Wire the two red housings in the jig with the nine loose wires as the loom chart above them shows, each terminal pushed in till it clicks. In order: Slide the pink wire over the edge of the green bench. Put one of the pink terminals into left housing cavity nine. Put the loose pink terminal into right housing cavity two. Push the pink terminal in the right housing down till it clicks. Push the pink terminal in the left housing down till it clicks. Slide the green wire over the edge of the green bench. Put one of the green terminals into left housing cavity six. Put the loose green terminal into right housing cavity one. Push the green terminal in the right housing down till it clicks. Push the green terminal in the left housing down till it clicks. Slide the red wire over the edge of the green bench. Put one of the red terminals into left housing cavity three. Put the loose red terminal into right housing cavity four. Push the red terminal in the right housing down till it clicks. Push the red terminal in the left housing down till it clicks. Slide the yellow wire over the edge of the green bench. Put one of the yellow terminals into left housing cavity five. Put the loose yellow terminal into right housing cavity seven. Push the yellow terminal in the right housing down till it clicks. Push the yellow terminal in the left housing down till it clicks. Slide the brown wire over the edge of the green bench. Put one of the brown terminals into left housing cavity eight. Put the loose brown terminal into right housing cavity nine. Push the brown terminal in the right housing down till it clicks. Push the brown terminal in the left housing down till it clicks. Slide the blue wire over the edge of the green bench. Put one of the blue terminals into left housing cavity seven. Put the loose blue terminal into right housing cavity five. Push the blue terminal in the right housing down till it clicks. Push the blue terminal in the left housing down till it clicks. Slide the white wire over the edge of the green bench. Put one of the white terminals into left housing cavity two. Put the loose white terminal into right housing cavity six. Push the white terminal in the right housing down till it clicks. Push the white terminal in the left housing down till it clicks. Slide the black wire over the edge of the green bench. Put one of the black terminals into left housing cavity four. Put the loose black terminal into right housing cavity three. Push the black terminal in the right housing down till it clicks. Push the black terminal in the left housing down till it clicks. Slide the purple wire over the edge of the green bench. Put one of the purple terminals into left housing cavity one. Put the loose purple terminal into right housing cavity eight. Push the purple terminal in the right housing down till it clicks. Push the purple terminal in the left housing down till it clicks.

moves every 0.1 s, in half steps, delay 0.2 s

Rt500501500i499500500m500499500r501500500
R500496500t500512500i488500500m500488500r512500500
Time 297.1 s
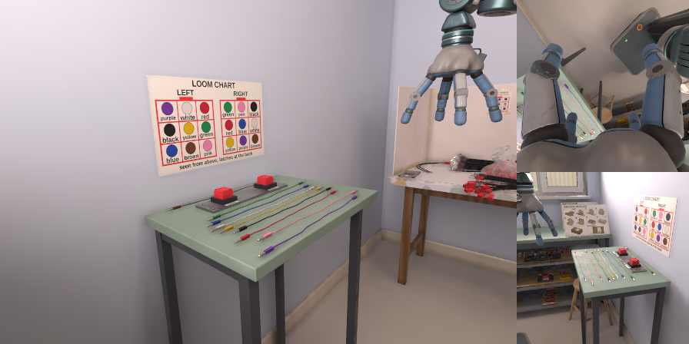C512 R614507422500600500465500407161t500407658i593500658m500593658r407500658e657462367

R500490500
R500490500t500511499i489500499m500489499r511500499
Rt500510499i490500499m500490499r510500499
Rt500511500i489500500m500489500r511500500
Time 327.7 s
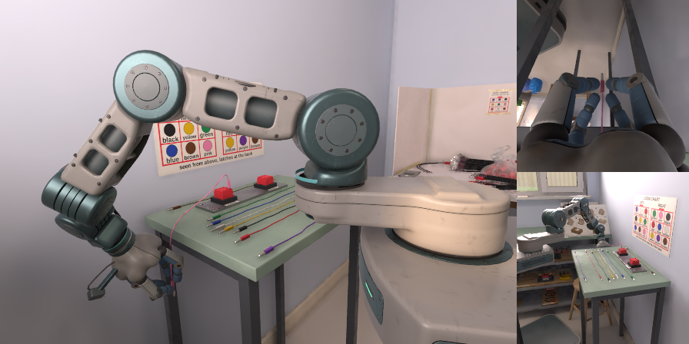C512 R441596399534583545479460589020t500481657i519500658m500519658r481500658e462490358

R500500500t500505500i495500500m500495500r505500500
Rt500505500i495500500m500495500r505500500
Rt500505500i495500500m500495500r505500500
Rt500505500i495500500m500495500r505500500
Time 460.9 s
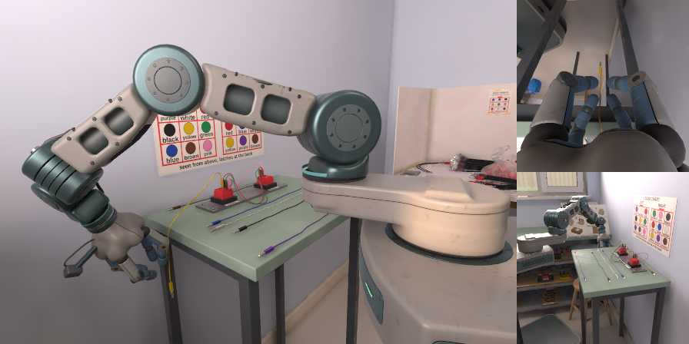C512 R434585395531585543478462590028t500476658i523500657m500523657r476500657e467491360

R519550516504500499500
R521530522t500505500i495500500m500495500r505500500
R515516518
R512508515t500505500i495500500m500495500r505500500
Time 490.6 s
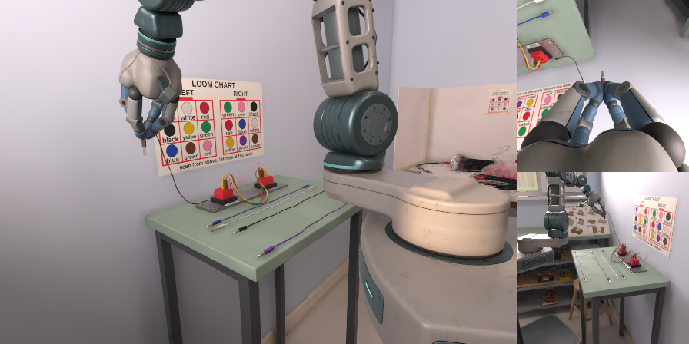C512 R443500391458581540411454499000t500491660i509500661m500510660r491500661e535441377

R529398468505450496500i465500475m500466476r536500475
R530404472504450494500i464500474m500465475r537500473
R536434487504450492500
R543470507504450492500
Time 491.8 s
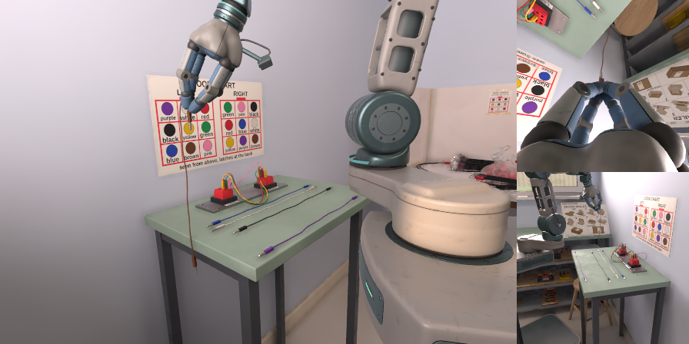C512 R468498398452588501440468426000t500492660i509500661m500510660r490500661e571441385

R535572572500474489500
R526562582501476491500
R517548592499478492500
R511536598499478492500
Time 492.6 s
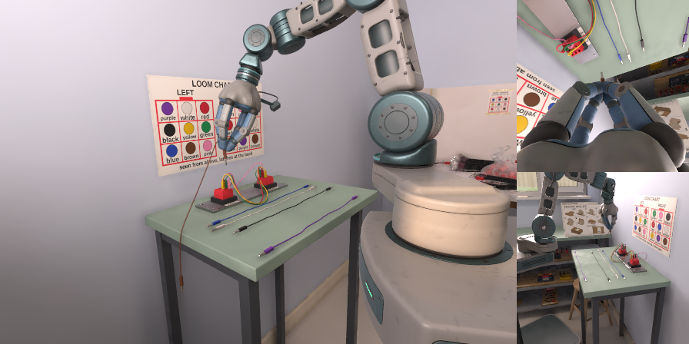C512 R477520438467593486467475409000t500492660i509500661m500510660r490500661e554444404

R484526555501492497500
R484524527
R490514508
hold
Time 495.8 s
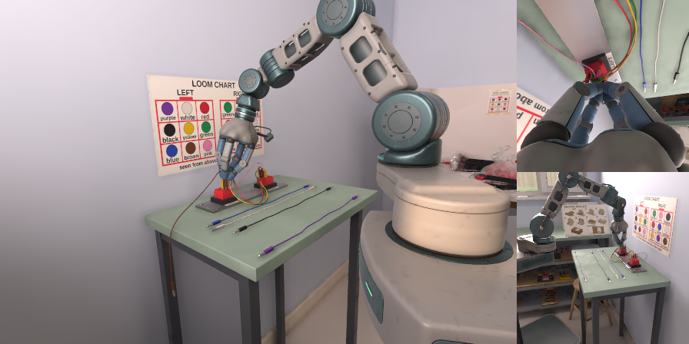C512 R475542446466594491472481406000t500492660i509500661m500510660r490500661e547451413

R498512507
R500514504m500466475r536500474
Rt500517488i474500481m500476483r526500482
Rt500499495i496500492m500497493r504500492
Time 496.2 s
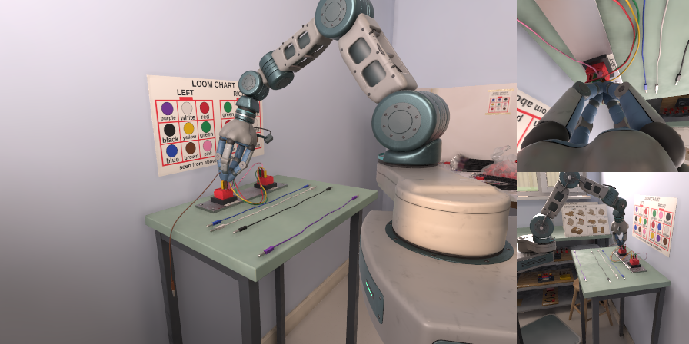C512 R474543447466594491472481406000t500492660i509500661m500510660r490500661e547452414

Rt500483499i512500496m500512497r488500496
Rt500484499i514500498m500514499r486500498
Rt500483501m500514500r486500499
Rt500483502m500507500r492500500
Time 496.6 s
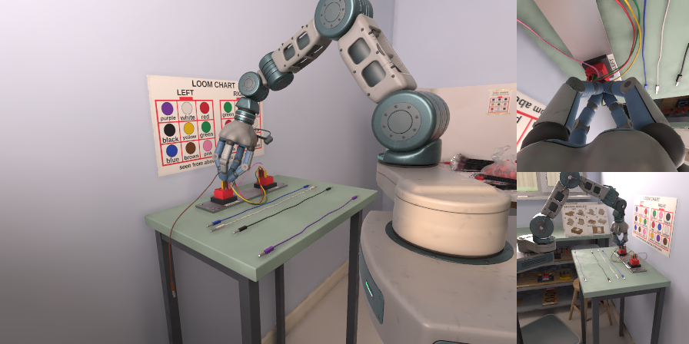C512 R474544446466594491472481406012t500487655i517500657m500518657r483500657e546452414

Rt500482504m500502500r498500500
R503504508t500484505
R503500509t500484506m500499501
Rt500483506
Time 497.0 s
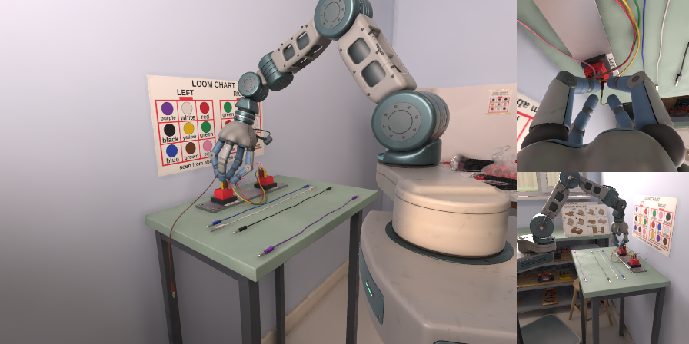C512 R474544446466594491473481406025t500481653i524500658m500525657r476500657e546452414

R504500511t500483506m500499500
R504500511t500483507
Rt500483507
Rt500483507
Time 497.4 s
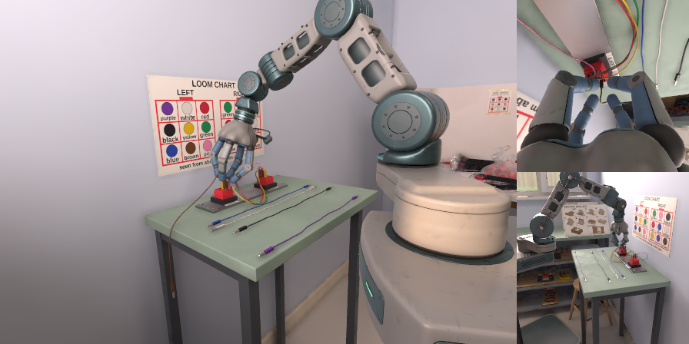C512 R474544446466594490473480406027t500478655i524500658m500524658r476500657e546452414

Rt500483506
hold
R503500514t500483505
R505486513t500482505
R505470513
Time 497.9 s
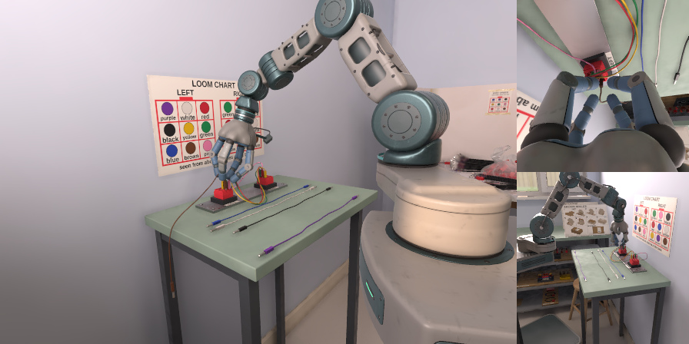C512 R474543446466594490473480406027t500477657i524500658m500524657r476500657e546451414

R504450505500506500500
R497438486500514500500t500498501
R483450459499534503500t500511497
R467472440495554504500t500515496
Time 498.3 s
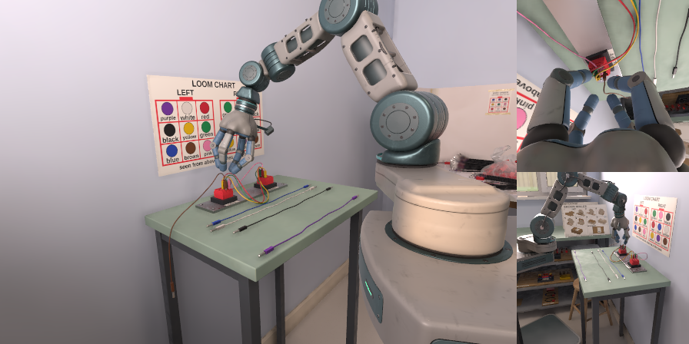C512 R475533446466594492467480408044t500460662i524500658m500524657r476500657e549449410

R461488429495564504500t500513496
R461496429495566504500
R462500431496564506500
R461504435498564505500
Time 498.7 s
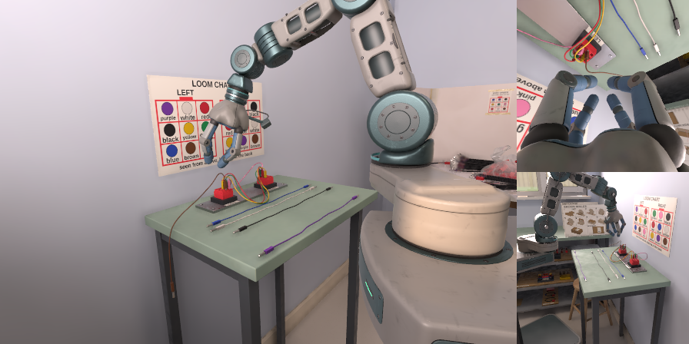C512 R466530431462592507428475436029t500476658i524500658m500523657r476500657e551443398

R459508436500566504500
R457514437500566504500
R456518439501566504500
R453524443501566504500
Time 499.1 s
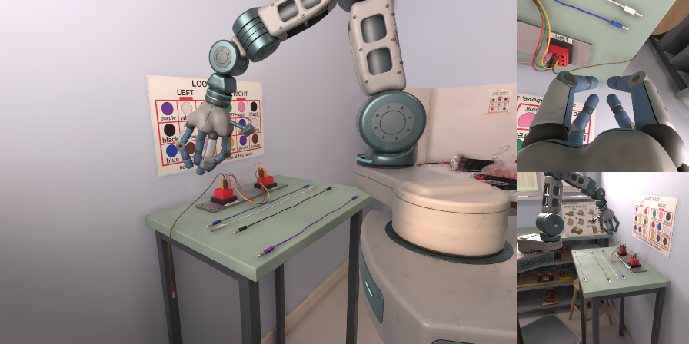C512 R458531419465591522408472471029t500476658i524500658m500523657r476500657e544442390

R452528445503566503500e404520461
R455530446505566502500e397528453
R456534450505566502500
R454540451505566502500
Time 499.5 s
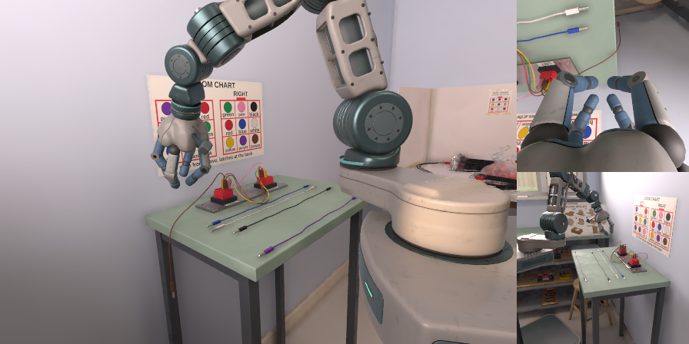C512 R447538406480590540408469523029t500476658i524500658m500523657r476500657e525446381

R458550456507566502500
R462558461507564502500
R466572466505562502500
R473582472504560500500
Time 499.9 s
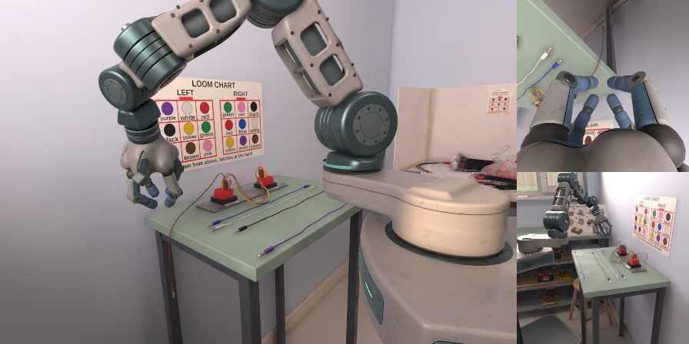C512 R440547398499588548426467559029t500476658i524500658m500523657r476500657e500456369

R483590483506554500500
R488594490504548500500
R492594495504544500500e436590489
R495592498504542499500
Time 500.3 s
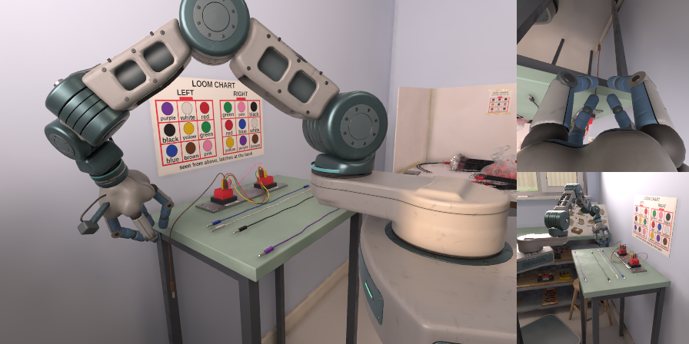C512 R436566394519586547456464582029t500476658i524500658m500523657r476500657e479473361

R497574497502532499500
R497550497501522502500
R500524500501512502500
hold
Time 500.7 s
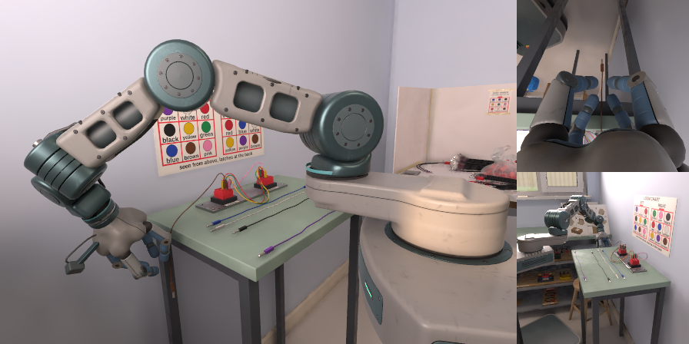C512 R436583393532585543479463590029t500476658i524500658m500523657r476500657e470488360

hold
hold
R501516504500498500500
R503536508502498499500
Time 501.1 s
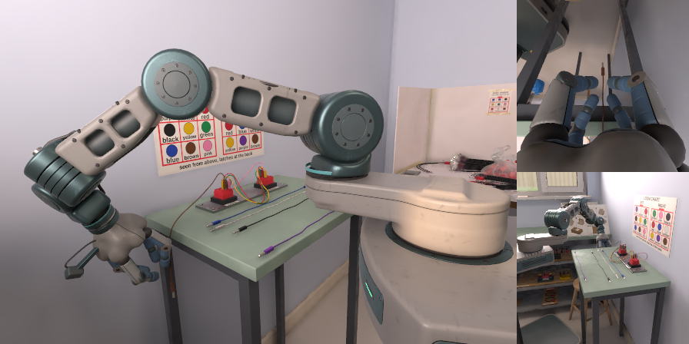C512 R436583393532585542480462590029t500476658i524500658m500523657r476500657e470489360

R507554512503500497500
R508562516503500497500
R514550520
R517528522502498499500t500505500i494500500m500495500r504500501
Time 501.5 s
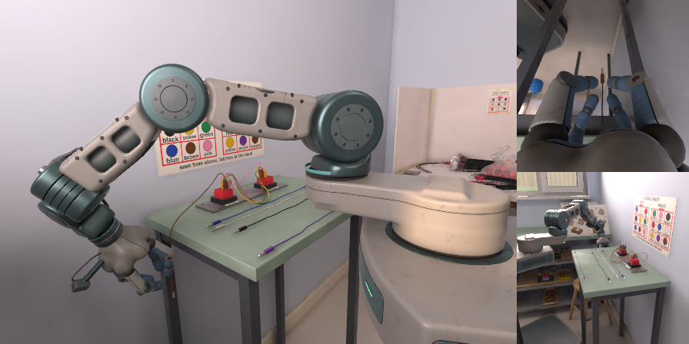C512 R437595396534583544478461590029t500476658i524500658m500523657r476500657e467497361

R518512519
R511506513t500505500i494500500m500495500r505500500
R505502507t500505500i494500500m500495500r506500500
R503500503t500505500i494500500m500495500r506500500
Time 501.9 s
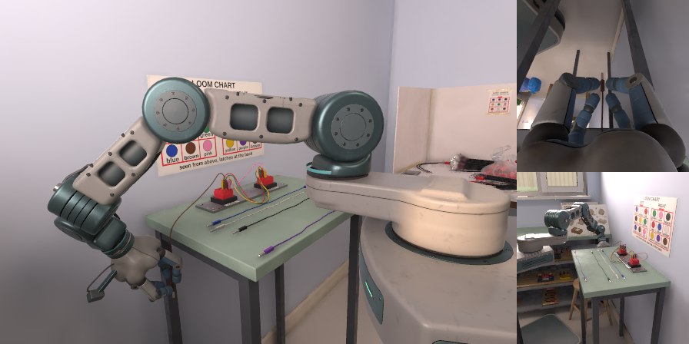C512 R440598400533583545478460589019t500481658i518500658m500519657r480500658e468498363

Rt500505500i494500500m500495500r505500500
Rt500505500i494500500m500495500r506500500
Rt500505500i494500500m500495500r506500500
Rt500506500i494500500m500495500r506500500
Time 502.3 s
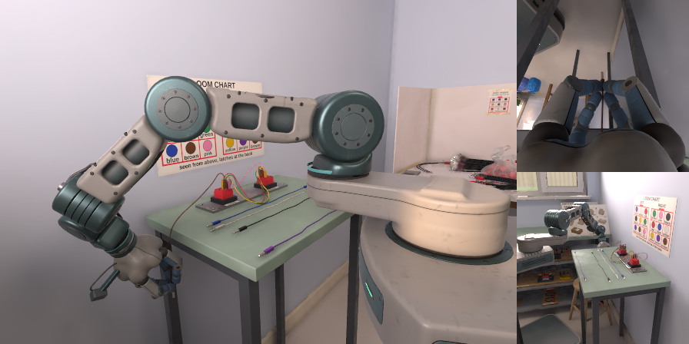C512 R440598400533583545478460589007t500487658i512500658m500513658r487500658e468498364

Rt500506499i493500499m500494499r507500499
R497496497t500507499i491500498m500493499r508500499
R492484490t500503499i493500498m500492499r509500498
R488466485i496500498m500491499r510500498
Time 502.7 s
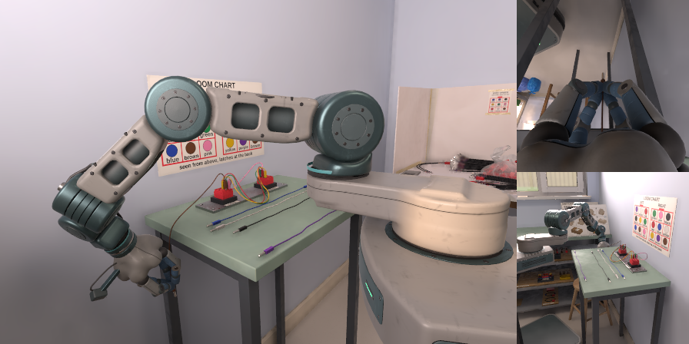C512 R440597400533583545478460589003t500490659i510500660m500512659r488500660e468498364

R489440483498494501500m500489497
R492416484498488501500t500510495i485500492m500486492r516500492
R500396489498482501500t500512494i482500491m500484490r518500490
R507386491498478501500t500513494i481500490m500483489r519500489e549418499
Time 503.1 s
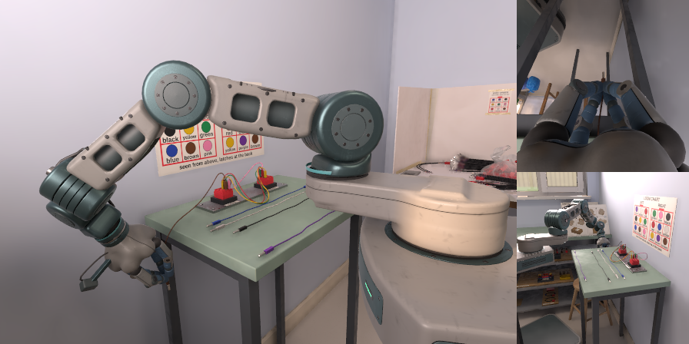C512 R438585396531583546474461588003t500490659i510500660m500511661r489500662e470489361

R511380494498478501500t500510496i485500493m500486493r515500492e553416500
R516382496498476501500e556416501
R524386502499470498500m500486493e568416505
R543390514499464498500
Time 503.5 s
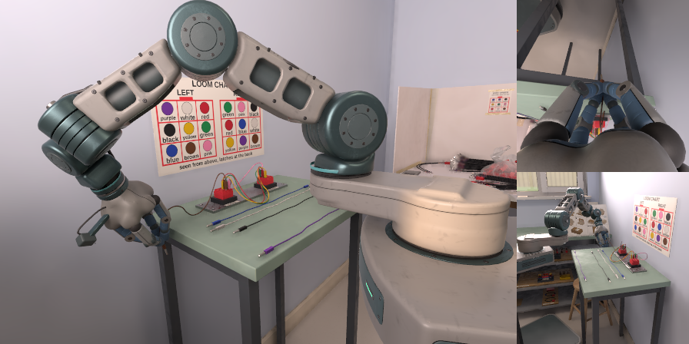C512 R440557395520585549457462582001t500491660i509500660m500511660r489500661e482470362

R565400527497456499500t500510495i485500492
R582414538497448497500
R594430546497446497500
R596440548497444497500
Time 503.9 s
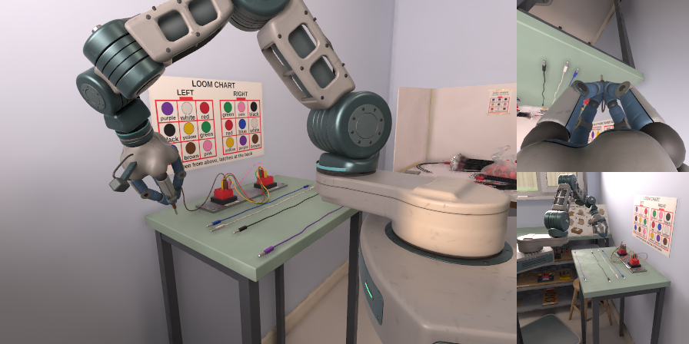C512 R452538400504585552434464566001t500491660i509500660m500511660r489500661e507451369

R597442549497444497500
R597444549495444498500
R596444548495444498500
R595444550497444497500
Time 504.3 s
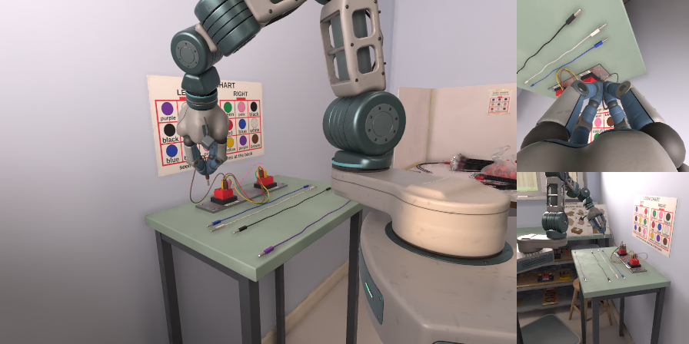C512 R472526410484587547412466533001t500491659i509500660m500511660r489500661e545441383

R593448555497446497500
R589452563494446496500
R587456573494444496500
R582462583496444495500
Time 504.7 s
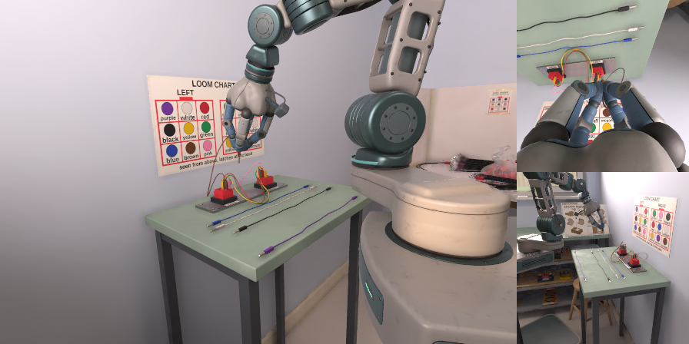C512 R492515422468588534405468495002t500491660i510500661m500511660r489500661e581443387

R571472595496446495500
R558484606496450495500
R544500614496454495500
R532512616498458494500
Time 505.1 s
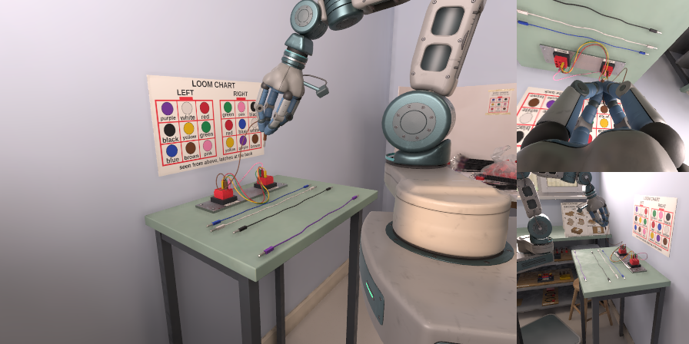C512 R509509444461591516415471456002t500491660i510500661m500511660r489500661e584441380

R521520616498464494500e458516618
R513526617500468494500e460532628
R509528616500468494500e457546633
R499532607500472494500
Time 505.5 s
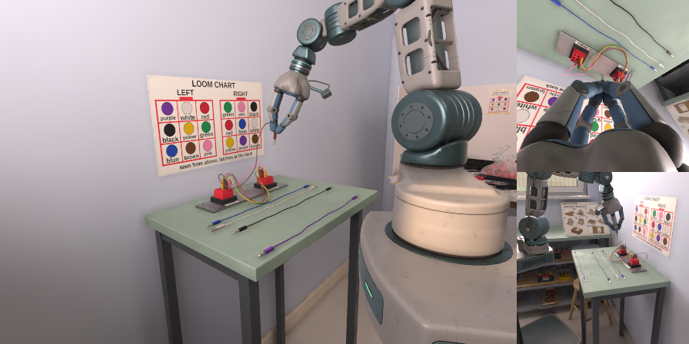C512 R514512466463593505427474437002t500491660i510500661m500511660r489500661e574444405

R483538581500480496500
R469538550499488498500
R468528523
R476518509
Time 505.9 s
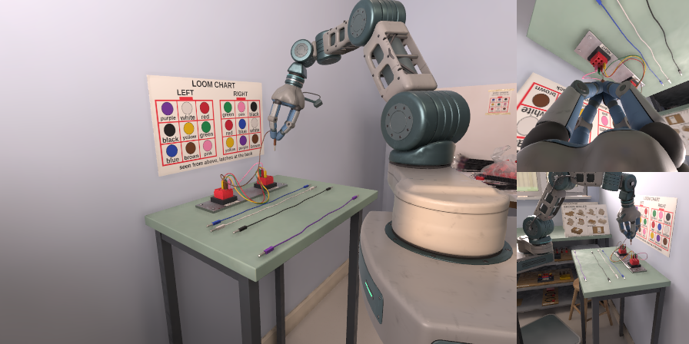C512 R512520483466594498437475426002t500491660i510500661m500511660r489500661e566455427

R487506500
R496500500
hold
hold
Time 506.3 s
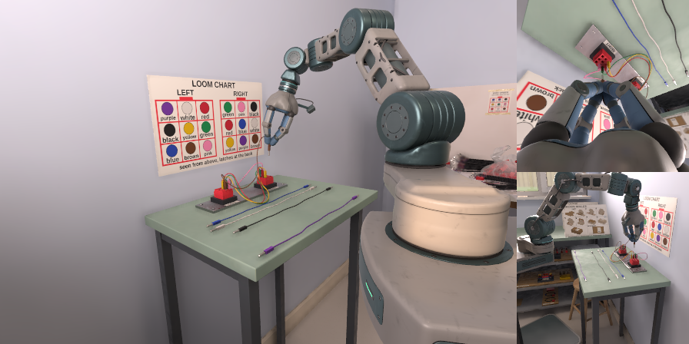C512 R508523485466594498437475426002t500491660i510500661m500511660r489500661e564456428

hold
hold
hold
hold
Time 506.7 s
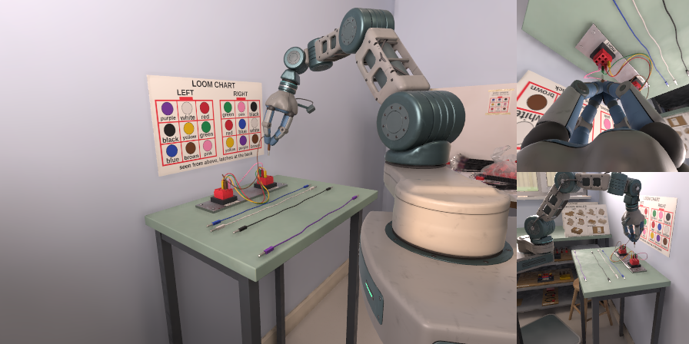C512 R508523485466594498437475426002t500491660i510500661m500511660r489500661e564456428

hold
hold
hold
hold
